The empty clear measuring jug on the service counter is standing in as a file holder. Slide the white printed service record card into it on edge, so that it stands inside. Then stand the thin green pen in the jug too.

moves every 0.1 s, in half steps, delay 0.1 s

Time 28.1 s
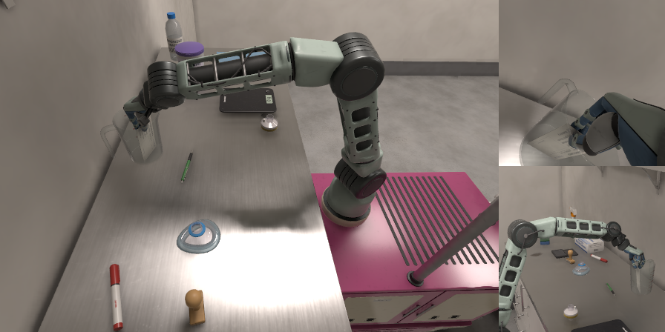C546 R427624406491598517411484542004t513529605i520545606m505547605r491536547l482535543e560571394

Rl500499503
Ri500500499m500501500r500498503
Rr500498503l500500501
R503496500l500500501
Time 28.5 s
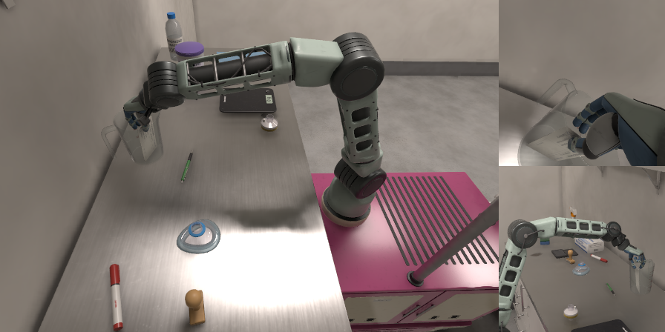C546 R427624406491598516411484542015t513525605i520553606m505551605r492534552l482533547e560571394

R506486499l501500501
R508476499r500501501l501500501
R511468496t500502500l500500502
R511462496r500501501
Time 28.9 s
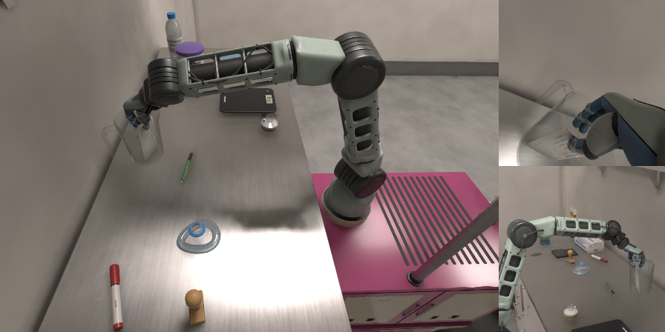C546 R428622406491598516411484542015t512524605i520552606m505552605r492533554l482533549e561570394

R507450498t500502500l500500501
R503440500
R503446500
R503460500
